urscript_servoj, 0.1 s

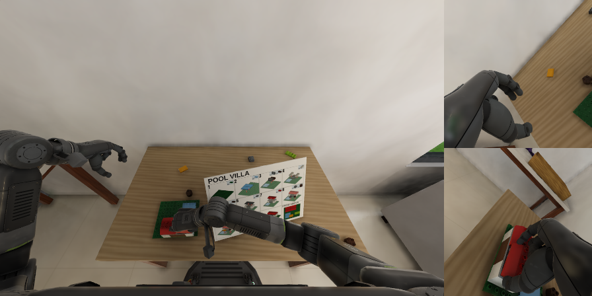R joints 26 12 -74 103 40 -52 -20, 233 154 78, 5 17 -98, -3 98 17, 42, tips 14 6 124, 15 82 125, 6 45 63, -10 43 56, -22 42 51. L joints 8 46 21 126 59 -98 2, 372 371 312, 1 -1 -100, -97 26 -1, 50, tips 15 -14 125, 24 -79 125, 6 -79 125, -10 -40 66, -22 -39 59. Torso joints 377. Base. Head 0 47. Camera 71 3 729, 68 0 -73, 0 -100 0
servoj([0.4582, 0.2164, -1.2867, 1.7932, 0.6968, -0.9024, -0.3419]) # right
rq_move(144) # right
set_thumb([0.014, 0.006, 0.124]) # right
set_index([0.015, 0.082, 0.125]) # right
set_middle([0.006, 0.045, 0.063]) # right
set_ring([-0.010, 0.043, 0.056]) # right
set_little([-0.022, 0.042, 0.051]) # right
servoj([0.1381, 0.7997, 0.3595, 2.1936, 1.0342, -1.7073, 0.0409]) # left
rq_move(123) # left
set_thumb([0.015, -0.014, 0.125]) # left
set_index([0.024, -0.079, 0.125]) # left
set_middle([0.006, -0.079, 0.125]) # left
set_ring([-0.010, -0.040, 0.066]) # left
set_little([-0.022, -0.039, 0.059]) # left
set_torso([0.377])
set_base([0.000, 0.000, 0.0000])
set_head([0.0002, 0.8197])

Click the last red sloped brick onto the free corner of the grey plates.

servoj([0.4573, 0.2166, -1.2869, 1.7918, 0.6972, -0.9000, -0.3428]) # right
rq_move(139) # right
set_thumb([0.014, 0.004, 0.124]) # right
set_index([0.015, 0.083, 0.125]) # right
set_ring([-0.011, 0.043, 0.056]) # right
set_ring([-0.010, -0.041, 0.066]) # left
set_little([-0.021, -0.040, 0.059]) # left
